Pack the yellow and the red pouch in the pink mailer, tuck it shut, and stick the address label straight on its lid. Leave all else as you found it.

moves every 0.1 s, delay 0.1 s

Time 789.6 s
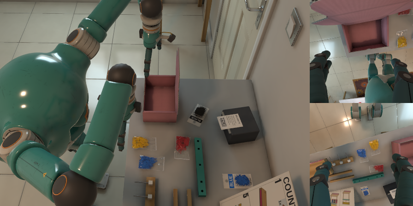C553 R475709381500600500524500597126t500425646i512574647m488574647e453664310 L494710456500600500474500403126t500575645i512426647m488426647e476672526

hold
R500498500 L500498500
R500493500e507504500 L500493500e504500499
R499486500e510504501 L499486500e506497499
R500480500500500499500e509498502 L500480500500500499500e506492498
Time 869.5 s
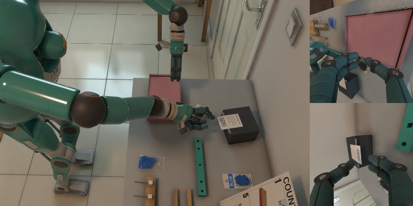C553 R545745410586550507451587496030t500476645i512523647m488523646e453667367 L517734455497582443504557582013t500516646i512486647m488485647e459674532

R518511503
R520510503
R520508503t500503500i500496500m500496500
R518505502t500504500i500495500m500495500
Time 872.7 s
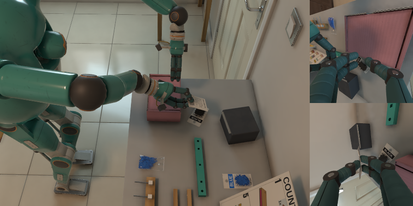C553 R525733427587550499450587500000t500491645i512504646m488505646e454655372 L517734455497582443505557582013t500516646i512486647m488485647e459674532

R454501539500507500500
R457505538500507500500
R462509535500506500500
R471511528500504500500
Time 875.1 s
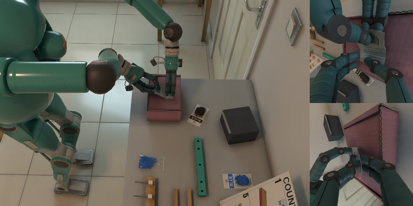C553 R497746450576565490436576511000t500491645i512504646m488505646e458666394 L512746445497582443505557582011t500514645i512486647m488485647e460679527

Lt500503501
L500504499t500505502
Lt500506502
Lt500507503
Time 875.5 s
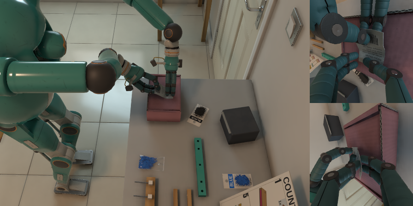C553 R497746450576565490436576511000t500491645i512504646m488505646e458666394 L512746445497582443505557582009t500512644i512486647m488485647e460680527

Lt500508503
Lt500509504
Lt500510504
hold
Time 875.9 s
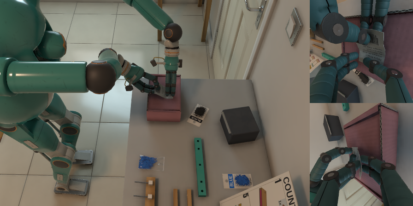C553 R497746450576565490436576511000t500491645i512504646m488505646e458666394 L512746445497582443505557582010t500512644i512486647m488485647e460680527

Rt500504498i500498499m500498499 Lt500511504
R501499500t500501500i500499500m500499500
Rt500498500i500502500m500501500 Lt500512504
Rt500497500i500503500m500503500 L500505499500500500500
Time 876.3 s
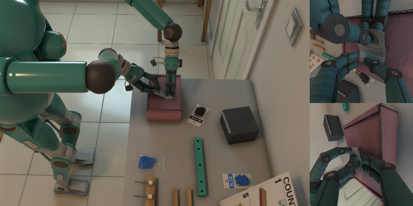C553 R497746450576565490436576511000t500491645i512504646m488506646e458666394 L512746445497582443505557582010t500513645i512486647m488485647e460680527

Rt500496500i500504500m500504500 Lt500513504
Rt500495500i500510500m500508500 L500505500
Ri500511500 Lt500513504
Ri500510499 Lt500514504
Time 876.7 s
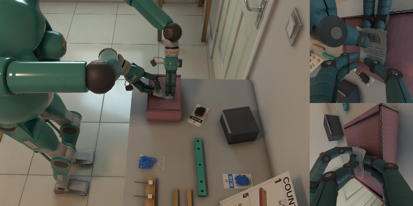C553 R497746450576565490436576511008t500486645i512511647m488512646e458666394 L512746445497582442505558582011t500514645i512486647m488485647e460679527

Ri500507499
Rt500499501i500505500
Lt500515504
R500499500
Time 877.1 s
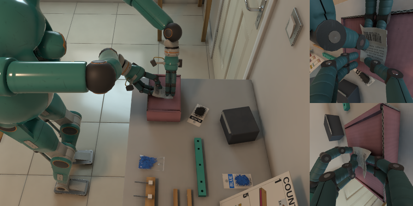C553 R497746450576565490436576511014t500484645i512516646m488515646e458666394 L512745445497582442505558582012t500515645i512486647m488485647e460679527

hold
R500499499i500503501
R500499499i500502501
R499499500i500501501 Lt500515504
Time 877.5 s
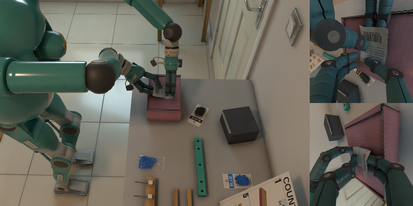C553 R497745450576565490436576511016t500484646i512518646m488516647e458665394 L512745445497582442505558581012t500515645i512486647m488485647e460679527

R498499500i500500501m500499500
R497499500i500499501
R496499501
R495498502i500498500
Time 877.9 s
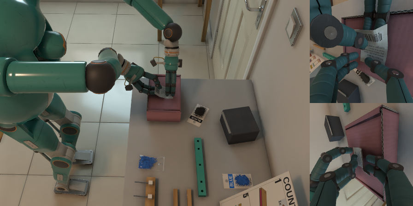C553 R497745450576565490436576511016t500484646i512518647m488515647e458665394 L512745445497582442505558581013t500516645i512486647m488485647e460679527

R493498502i500498499 L500507501t500514503
R489497502i500498499
R484497502
R481496502
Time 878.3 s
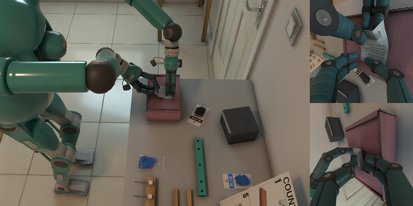C553 R494744450576564489437577511014t500484646i512516647m488515647e458665394 L512745445497582442505558582013t500516644i512486647m488485647e460679527

R483496501m500500499
R487497500
R493498499 Lt500513504
Rm500501500
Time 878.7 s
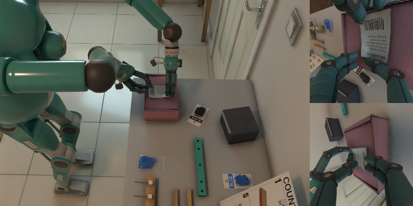C553 R487743450576565490436576510014t500484646i512516647m488514646e458665394 L512745445497582442505558582013t500516644i512486647m488485647e460679527

hold
R501501500 Lt500512505
hold
hold
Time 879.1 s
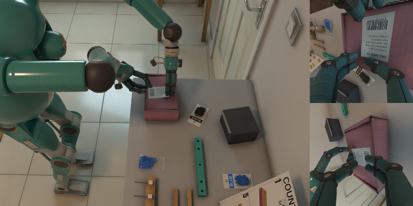C553 R487743450576565490436576511015t500484646i512516647m488515646e458664394 L512745445497582442505558582013t500516645i512486647m488485647e460679527

L500504500t500512504
L498501500
L494498500t500511503
L489496501500499500500
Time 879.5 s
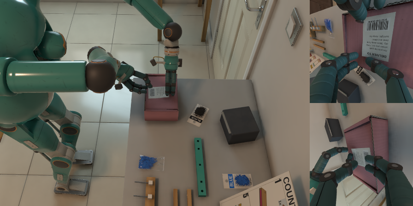C553 R487743450576565490436576511015t500484646i512516647m488515646e458665394 L512744445497582442505558582016t500518647i512486647m488485647e460679527

L483497502500498500500t500507502
L479499501t500503501
L480503500500499501500t500500499
L484507500500499501500t500497499e498496508
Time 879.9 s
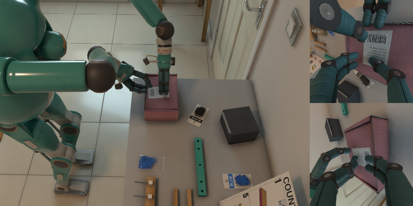C553 R487743450576565490436576510015t500484646i512516647m488515646e458664394 L505743445499582442503558582022t500525649i512486647m488485647e459676533

L491508499t500496499
L497508498t500497499
L502507496
L507506495t500501500
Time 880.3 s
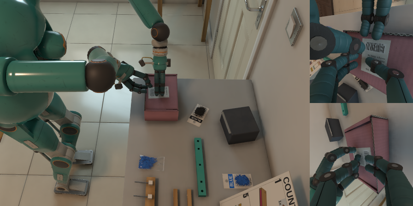C553 R487743450576565490436576510015t500484646i512516647m488515646e458664394 L502745445499582443502557582013t500516645i512486647m488485647e458675535

L511504494t500502501
L513503493
L513502493
L512502494t500505502
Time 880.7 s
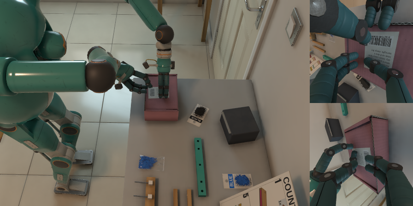C553 R487743450576565490436576511015t500484646i512516647m488515646e458665394 L506746442499582442502558582011t500514644i512486647m488485647e459677531

L509502496
L506502497
Lt500506503
hold
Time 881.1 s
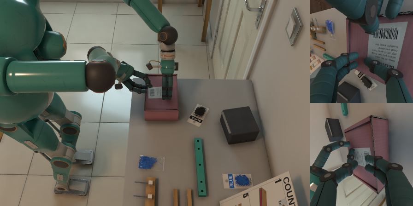C553 R487743450576565490436576510015t500484646i512516647m488515646e458664394 L509746441498582442502558582011t500514644i512486647m488485647e460679527

Lt500507503
Lt500507502
R500500499
R498496494500498501500 L502504503t500507502
R495491486500496503500 L502503507
